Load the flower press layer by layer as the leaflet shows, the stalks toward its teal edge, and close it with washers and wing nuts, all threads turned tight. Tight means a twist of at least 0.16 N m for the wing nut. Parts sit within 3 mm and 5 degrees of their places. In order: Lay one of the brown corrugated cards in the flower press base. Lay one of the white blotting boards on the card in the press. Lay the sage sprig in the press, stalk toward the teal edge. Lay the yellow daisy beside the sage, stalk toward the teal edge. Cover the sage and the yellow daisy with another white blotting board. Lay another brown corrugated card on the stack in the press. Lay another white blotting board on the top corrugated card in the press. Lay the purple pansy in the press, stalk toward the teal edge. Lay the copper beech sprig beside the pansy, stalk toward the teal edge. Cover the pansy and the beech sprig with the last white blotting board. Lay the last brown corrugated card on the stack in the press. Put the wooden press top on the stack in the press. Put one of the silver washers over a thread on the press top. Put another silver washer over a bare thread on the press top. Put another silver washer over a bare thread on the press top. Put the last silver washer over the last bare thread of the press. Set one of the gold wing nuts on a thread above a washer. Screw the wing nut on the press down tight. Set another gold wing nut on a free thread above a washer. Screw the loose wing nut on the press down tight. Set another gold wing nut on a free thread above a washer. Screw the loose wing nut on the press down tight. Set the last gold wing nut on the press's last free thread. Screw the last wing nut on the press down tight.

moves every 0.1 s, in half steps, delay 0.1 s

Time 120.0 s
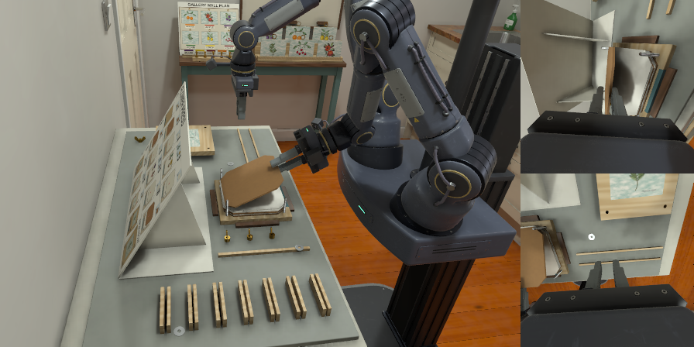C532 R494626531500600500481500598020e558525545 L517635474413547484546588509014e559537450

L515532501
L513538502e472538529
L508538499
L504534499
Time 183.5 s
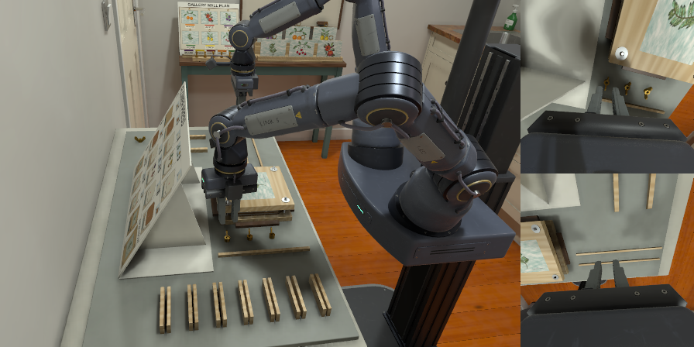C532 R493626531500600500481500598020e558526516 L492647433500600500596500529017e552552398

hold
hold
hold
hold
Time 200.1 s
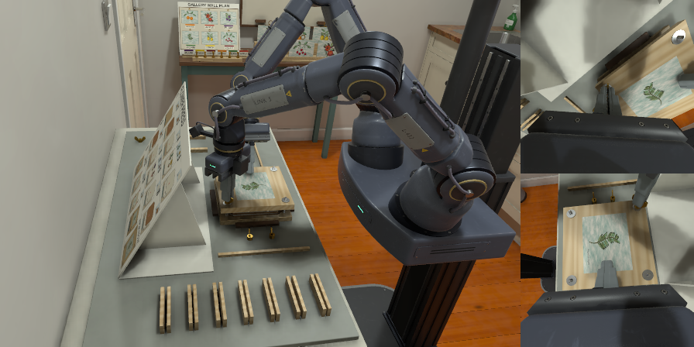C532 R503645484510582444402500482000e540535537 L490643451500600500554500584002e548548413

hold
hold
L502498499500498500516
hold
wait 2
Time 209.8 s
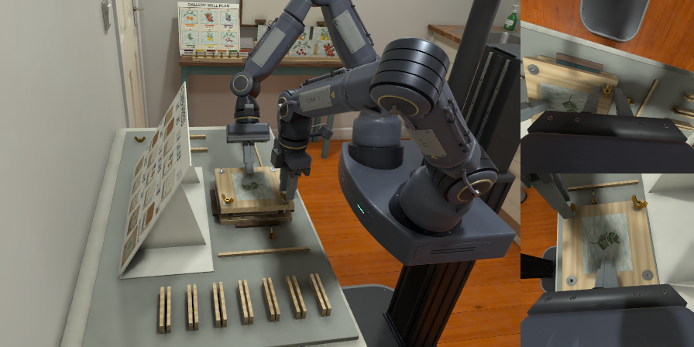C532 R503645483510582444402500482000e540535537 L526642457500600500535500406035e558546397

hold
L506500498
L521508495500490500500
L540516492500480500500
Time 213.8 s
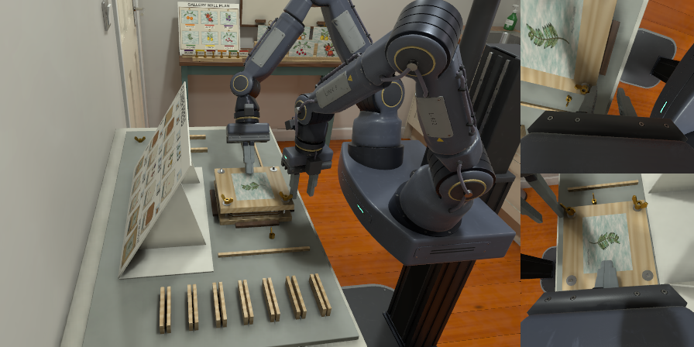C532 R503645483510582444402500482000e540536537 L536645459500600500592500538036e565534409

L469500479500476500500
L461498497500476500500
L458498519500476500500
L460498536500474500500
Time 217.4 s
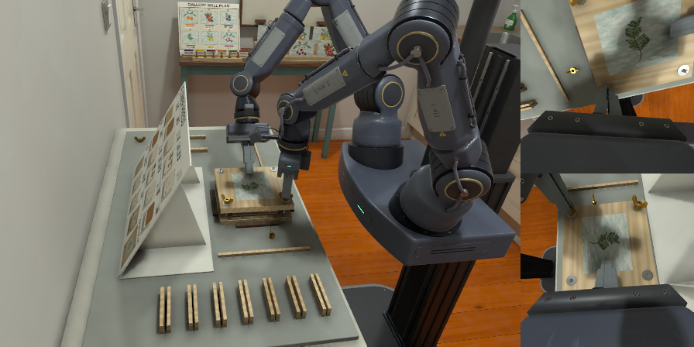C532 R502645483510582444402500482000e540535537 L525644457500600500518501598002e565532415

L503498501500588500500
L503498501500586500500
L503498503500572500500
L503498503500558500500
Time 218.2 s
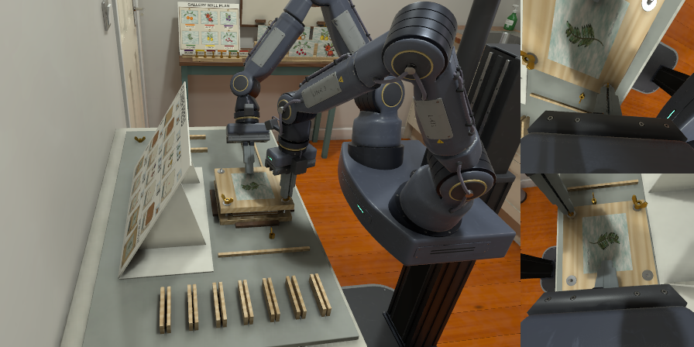C532 R502645483510582444402500482000e540535537 L525644457499600500587501549002e563536409

L503498501500526500500
R502498499 L502498499500500500500
hold
hold
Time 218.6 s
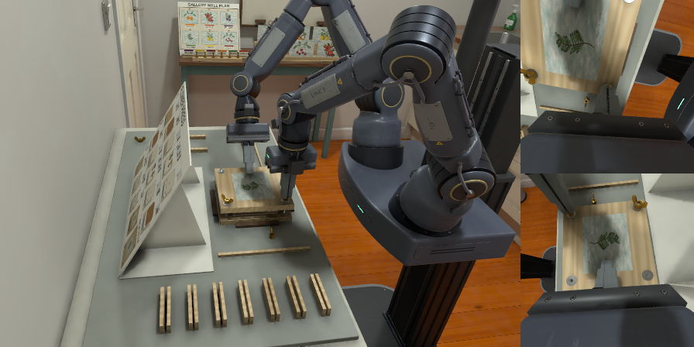C532 R502645483510582444402500482000e540535537 L525644457500600500595500532002e562537407

R503500501
hold
L503498501500498500516
R502488499
R503474501500502500520
R497466516505516496500
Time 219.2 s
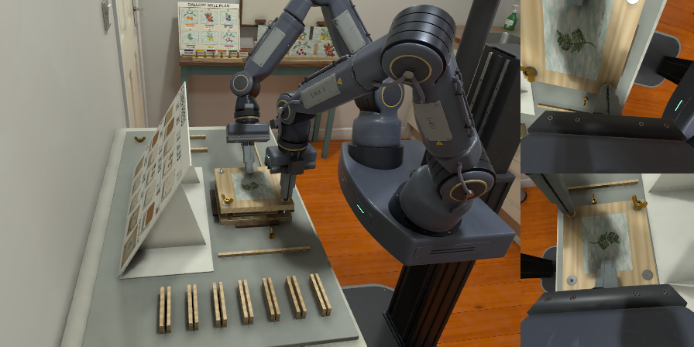C532 R502645483510582444402500482000e541535537 L525644457500600500594500533002e563537407

R493466539514536491500 L502500499
R489470557519552487500
R487476566522562484500
R486480569524564483500 L502496499
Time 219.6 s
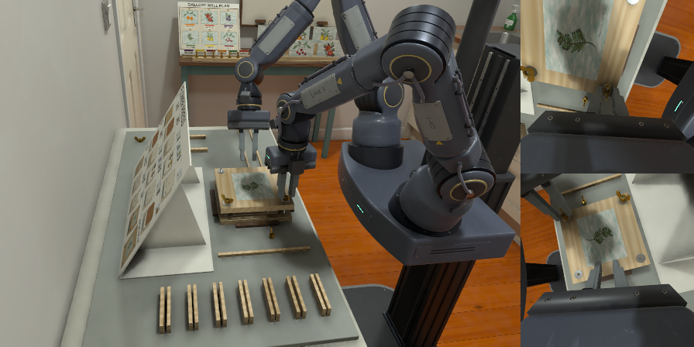C532 R501638491503586450400506505020e549529537 L525644457500600500594500534018e562537408

R486480569524564483500 L502490499
R487480570524566485500e534482469 L498484488500502500500
R488478572526566484500 L492478473500506500500
R489478570524564483500 L481494445500512500500
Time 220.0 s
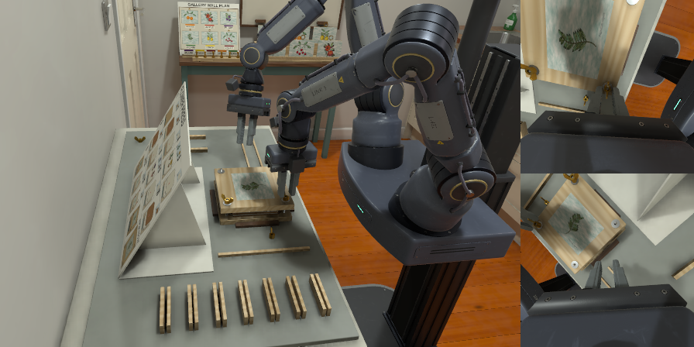C532 R497634505493594466415513552020e558525534 L525642456500600500594500533018e564536407

R489478572524566483500 L471524419500518500500
R489480572526566482500 L472540416500518500500
R491478571526566482500 L478534433500514500500
R494480561521556486500e488510449 L488518462499508503500
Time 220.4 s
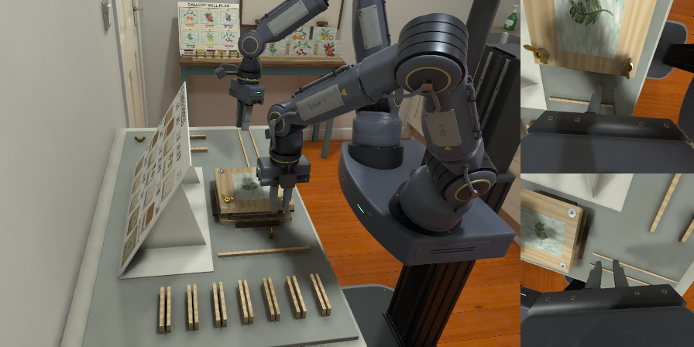C532 R495629520494599486450509586020e561524526 L520645442500600500597499523018e565539399

R497484550516544490500e487512458 L497508484498504501500
R500492530511526494500
R501496510505510496500
hold
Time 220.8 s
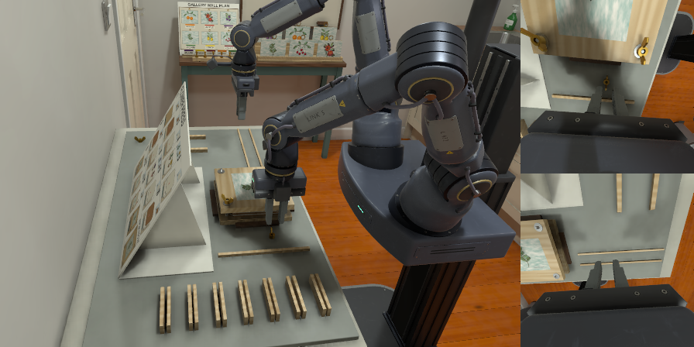C532 R494626531499600499481501598020e559525518 L518648437500600500598500519018e565540397

hold
hold
hold
L501508502
L501520502501502502500
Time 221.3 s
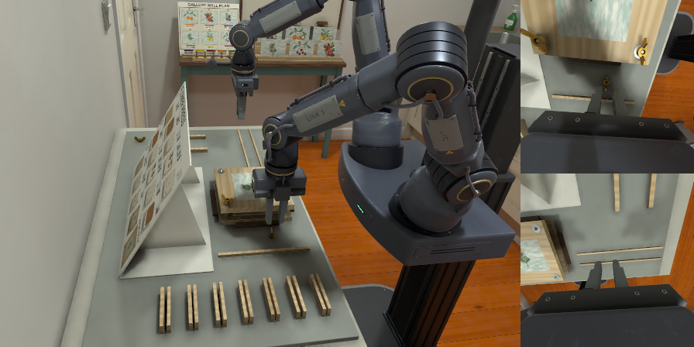C532 R494626531500600500482500598020e559525518 L518648437500600500598500519018e565540397

L499530503
L501534502
L501532502
L502524499
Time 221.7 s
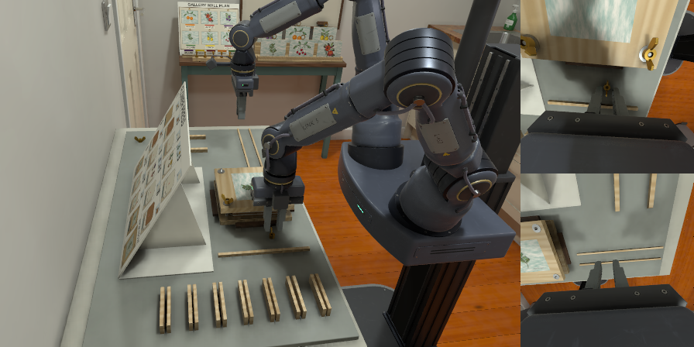C532 R494626531500600500482500598020e558525518 L518654437500600500598500518018e561543398

L502512499
L503506501
hold
hold
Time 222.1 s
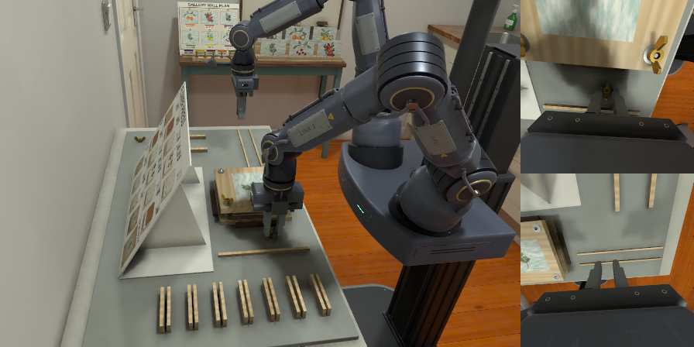C532 R494626531500600500482500598020e559525518 L518657437500600500598500518018e559544398

hold
L502498499500500500482
hold
hold
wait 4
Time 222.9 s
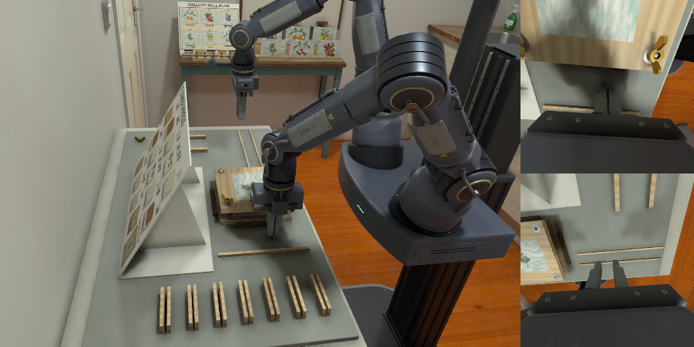C532 R494626531500600500482500598020e559525518 L518657437500600500598500518002e559544398

hold
L501476502
L502450506
L502424529
L503412556
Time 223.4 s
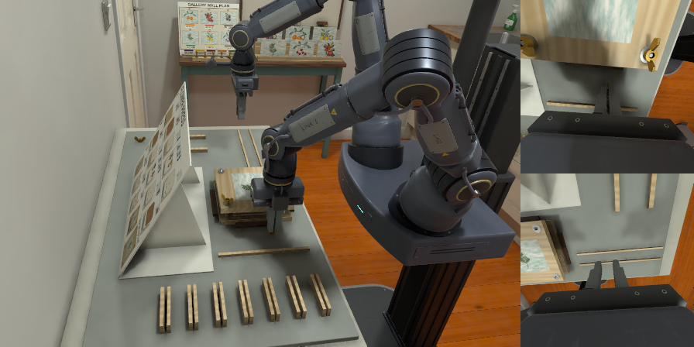C532 R494626531500600500482500598020e559525518 L518652438499600500598501518002e562542398

L503418586
R501500502 L504434607
L504462624e463504558
L505484632e449514567
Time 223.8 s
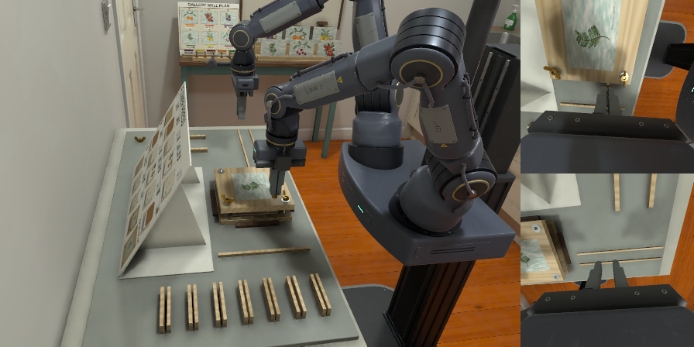C532 R494626531500600500482500598020e558526518 L518636454499600500598501518002e564537405

L505496632
L505498632
L505500609
L505500579
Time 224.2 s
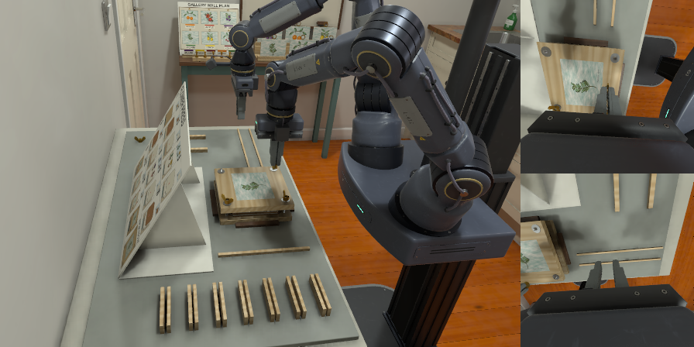C532 R493626531500600500482500598020e558525518 L518634482500600499598500518002e554540422

L502500542
hold
L502498499
hold
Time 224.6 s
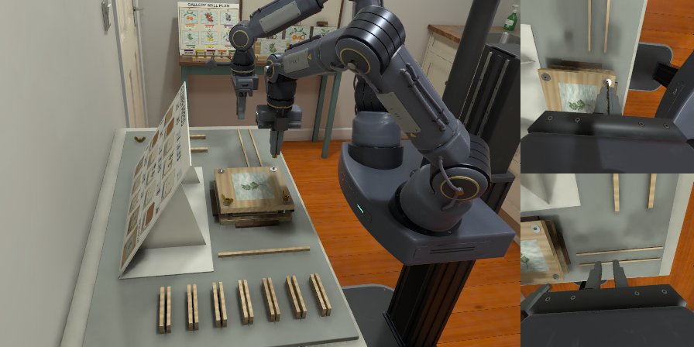C532 R493626531500600500482500598020e558525518 L519634493500600500598500518002e551542430

hold
hold
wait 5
L502506499
L502514499
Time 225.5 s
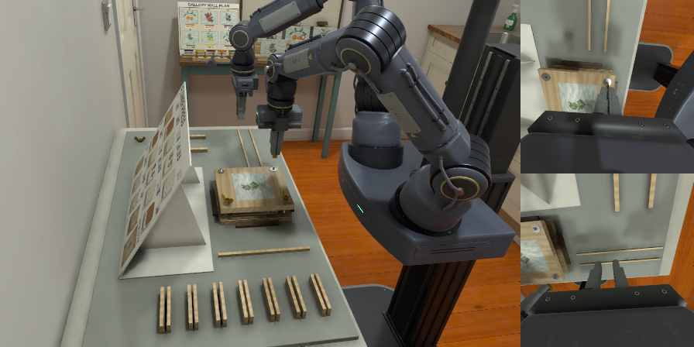C532 R493626531500600500482500598020e558526518 L519634493500600500598500518002e551542430

L502522499
L502526499
L501524497
L501518497
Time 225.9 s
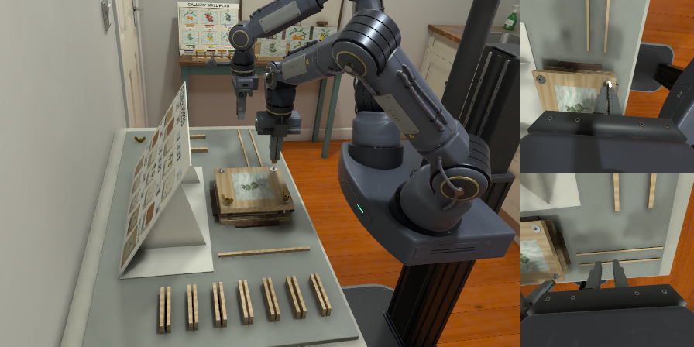C532 R493626531500600500482500598020e558526518 L519639493500600500598500518002e549543431

L502512499
L502508499
L502506499
hold
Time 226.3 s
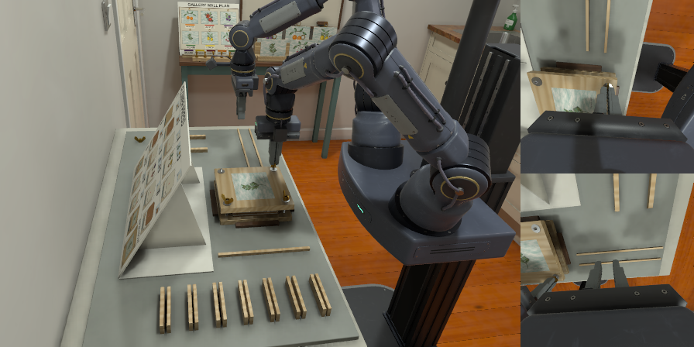C532 R494626531500600500482500598020e558525518 L518642493500600500598500518002e548544431

hold
R502498499 L504502499
L504500501
L504496501
L503494503
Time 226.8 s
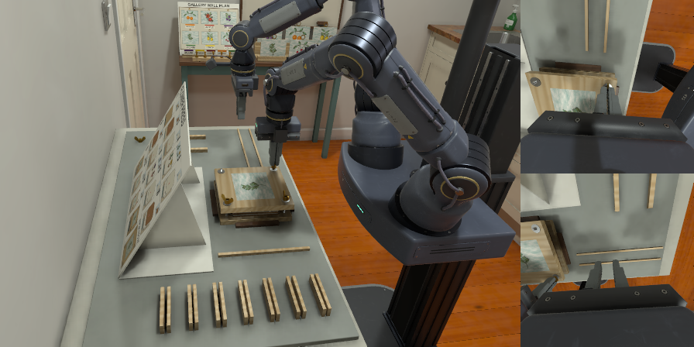C532 R493626531500600500482500598020e558526518 L519642493500600500598500518002e548545431

L501494504
hold
L500496500
L497498499
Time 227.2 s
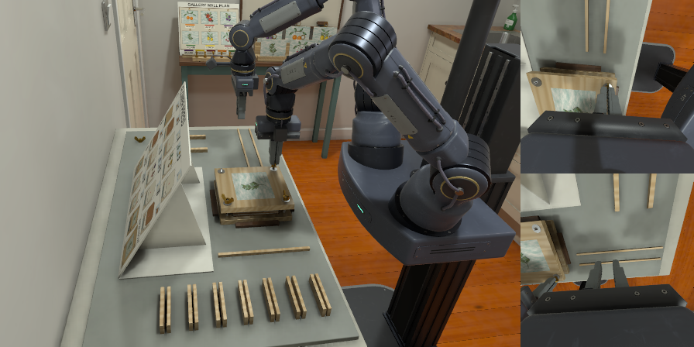C532 R494626531500600500482500598020e558525518 L519642493500600500598500518002e548544432

L498500494
hold
L502500495
L505500496
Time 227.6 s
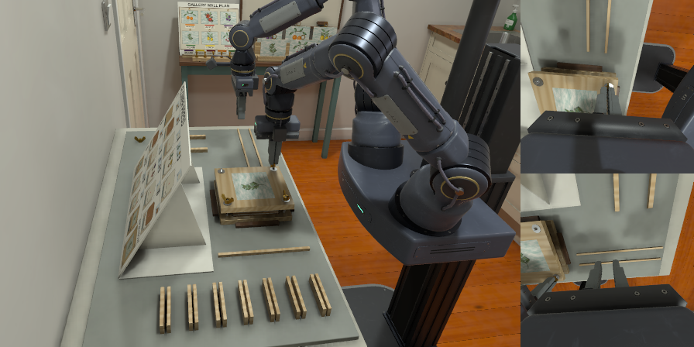C532 R493626531500600500482500598020e558525518 L518642493500600500598500518002e548545431

hold
L506500498
L506500500
hold
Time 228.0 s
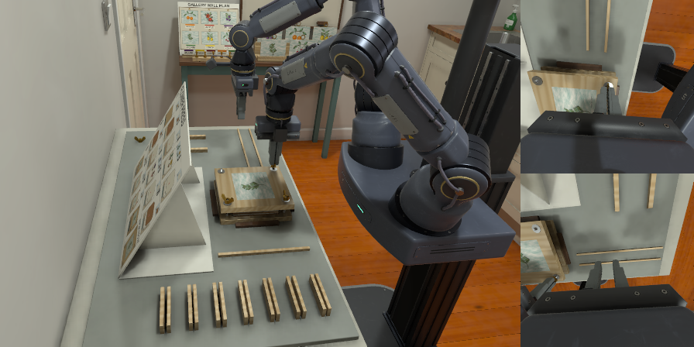C532 R493626531500600500482500598020e558525518 L519642492499600500598501518002e548544431

L503502501
L501502502
hold
L501504502
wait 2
L499502503
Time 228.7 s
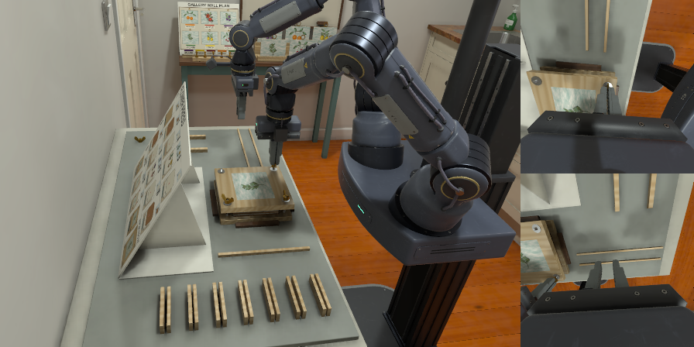C532 R494626531500600500482500598020e558525518 L519642492500600500598500518002e548544431

L498500505
L496500501
hold
L497498497
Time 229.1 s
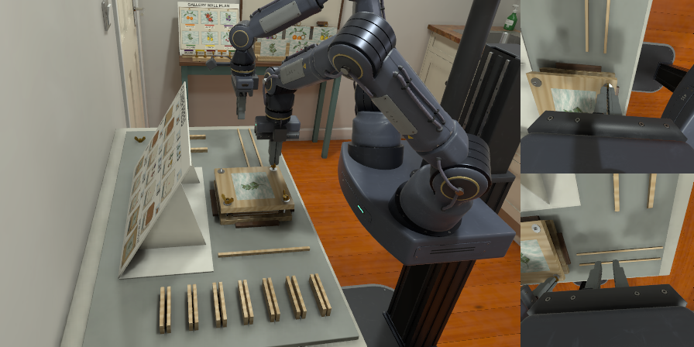C532 R494626531500600500482500598020e558526518 L518642493500600500598500518002e548545432

L498498494
hold
L502498493
hold
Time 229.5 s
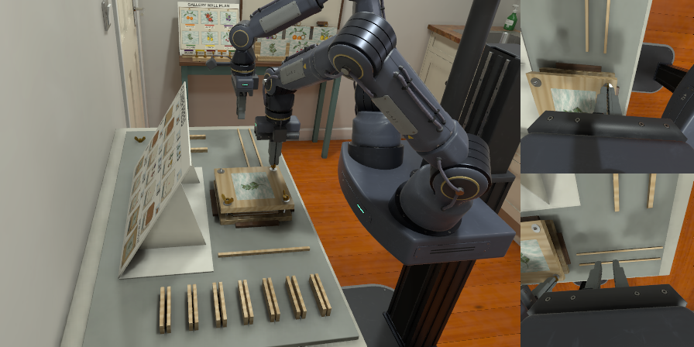C532 R494626531500600500482500598020e558526518 L518642493500600500598500518002e548545431

L504498494
L505498496
L506498498
L506498500
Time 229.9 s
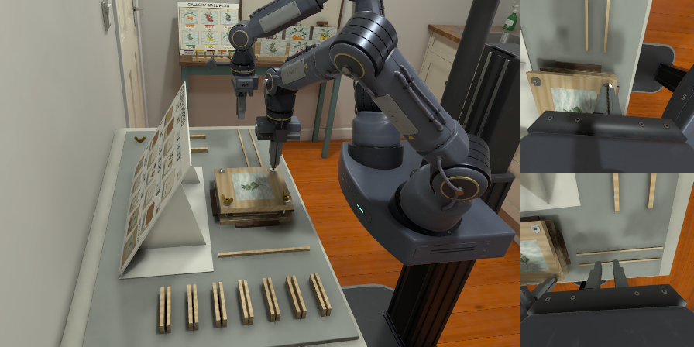C532 R493626531500600500482500598020e558525518 L519642492499600500598500518002e548544431

L505498502
hold
L502498506
hold
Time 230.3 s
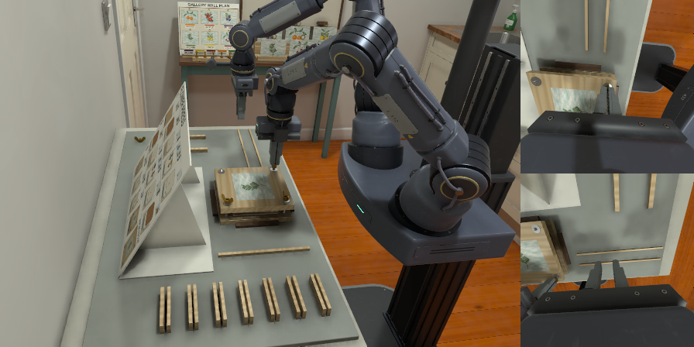C532 R493626531500600500482500598020e558525518 L519642493499600500598501518002e548544431

L499498504
L497498503
hold
L500498500
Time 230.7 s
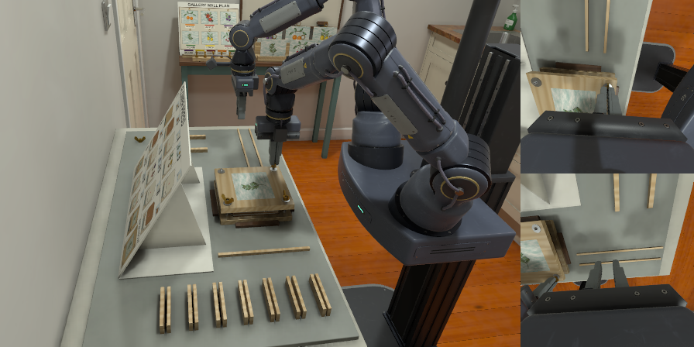C532 R494626531500600500482500598020e558525518 L519642493500600499598500518002e548545432

L501498497
L503500497
hold
hold
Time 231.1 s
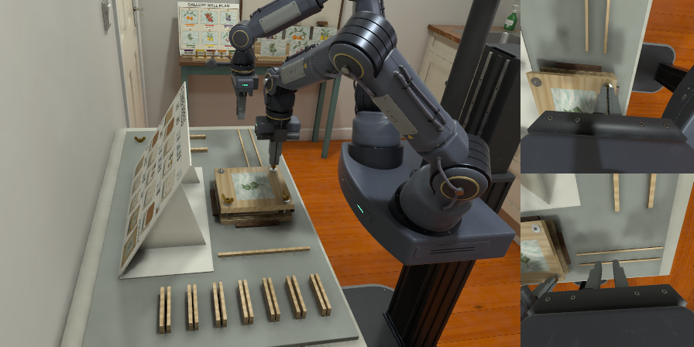C532 R494626531500600500482500598020e558525518 L519642493500600500598500518002e548544431

L501500497
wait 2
L502500499500538500500
L502500499500578500500
L502498499500594500500e479526478
L501498497500596500500
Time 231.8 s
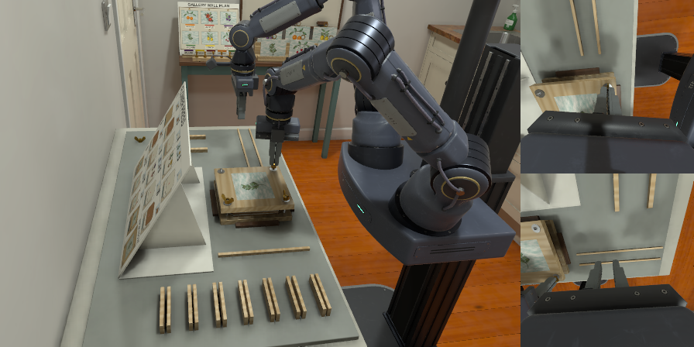C532 R494626531500600500482500598020e558525518 L519642493500600500600500492002e547546430

L501498497500596500500
L502498499501596502500
L502498499501596502500
L502498499500588500534
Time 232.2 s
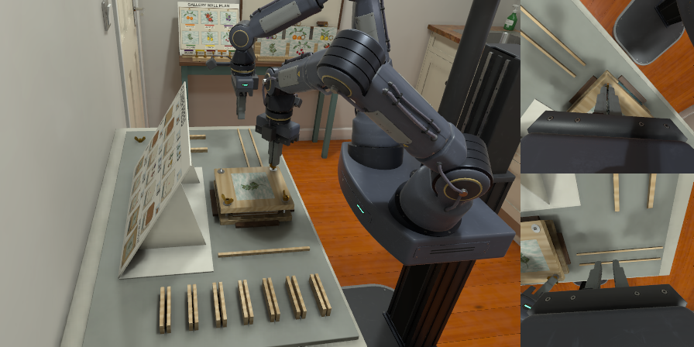C532 R493626531500600500482500598020e558526518 L519643493500600500570500429002e543551426

L502498499500556500500
hold
L502498499500504500500
hold
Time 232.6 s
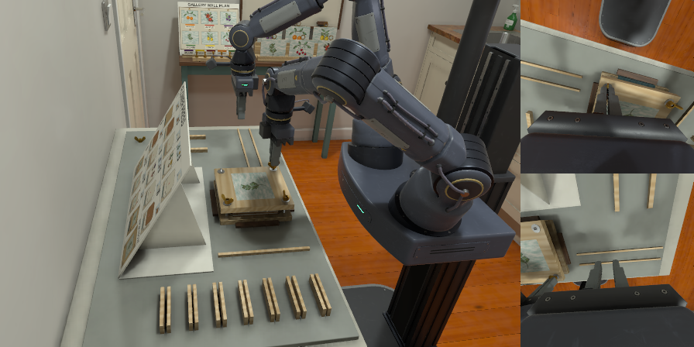C532 R493626531500600500482500598020e558526518 L519643493500600500535500406006e541554424

hold
hold
hold
L504500499501498502500
L516508497501494502500e498504494
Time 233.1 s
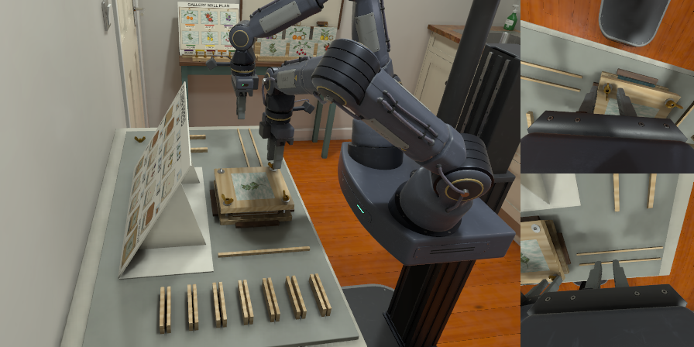C532 R494626531500600500482500598020e558526518 L519642493500600500535500406036e541554424

L527516492500488500500e500502494
L531514493500484500500
L530504496500484500500
L526498495500484500500
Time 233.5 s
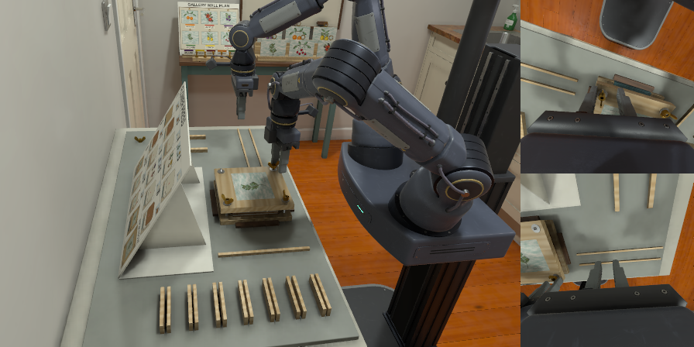C532 R493626531500600500482500598020e558526518 L523645492500600500542500409036e542553423

L521498488500484500500
L513500483500484500500
L509500478500484500500
L499500475500484500500
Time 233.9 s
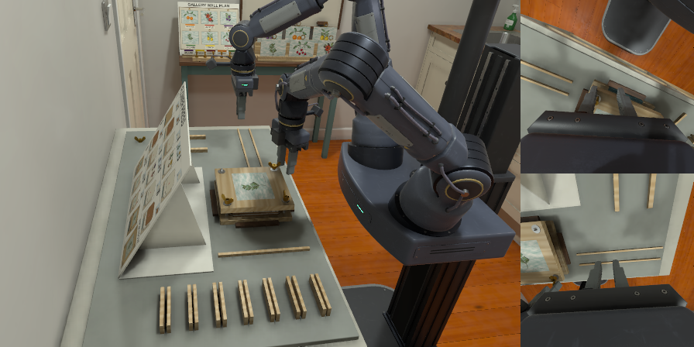C532 R493626531500600500482500598020e558526518 L527645490499600500552501415036e544551422

L493500475500486500500
L485498476500486500500
L480498480500484500500
L475498483498482501500
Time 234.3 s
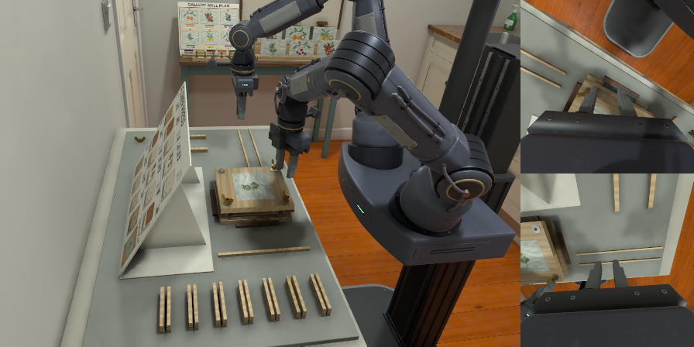C532 R494626531500600500482500598020e558526518 L526645486500600501561501420036e545550419

L475498490498484501500
L478500499500484500500
L480500505500484500500
L483498512500484500500
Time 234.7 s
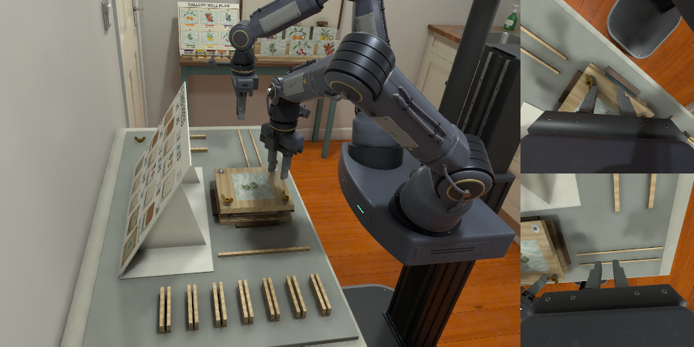C532 R493626531500600500482500598020e558526518 L521645484500600500570500428036e545550419

L487498517501484502500
L495498523501484502500
L501498527500484500500
L509498531500486500500
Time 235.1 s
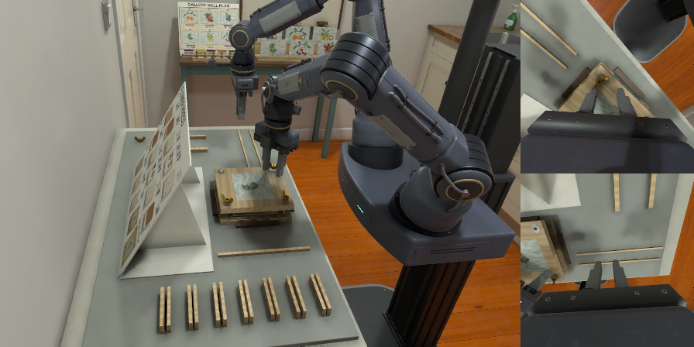C532 R493626531500600500482500598020e558526518 L518645487500600500578500437036e544551422

L513498531501486502500
L521498529501484502500
L526500525500484500500
L528500518500486500500
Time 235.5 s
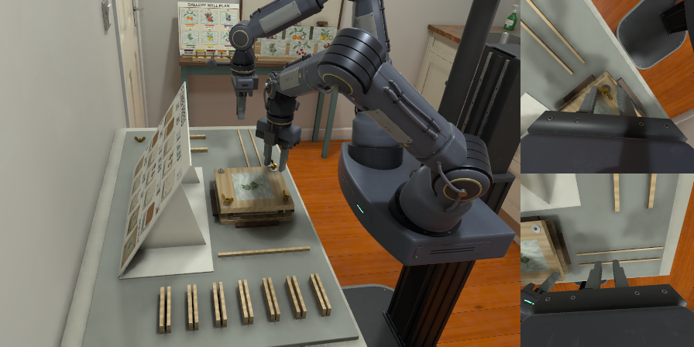C532 R493626531500600500482500598020e558526518 L520645493499600500584501446036e544550428

L528500513502486499500
L525498506502484499500
L525498498500484500500
L522498490500484500500
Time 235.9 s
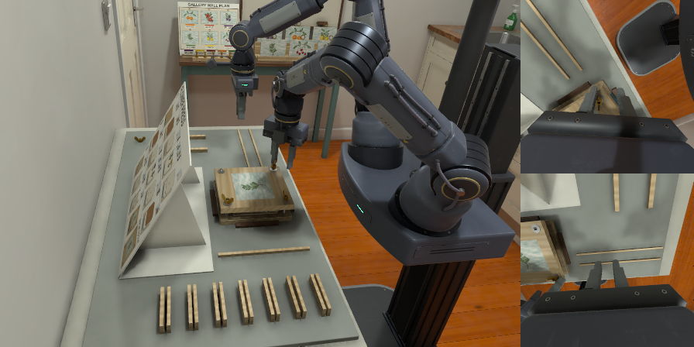C532 R493626531500600500482500598020e558526518 L525645496499600500590501456036e545548430

L518498485500484500500e504494488
L513500478499484498500
L508500474500486500500
L503500471500486500500
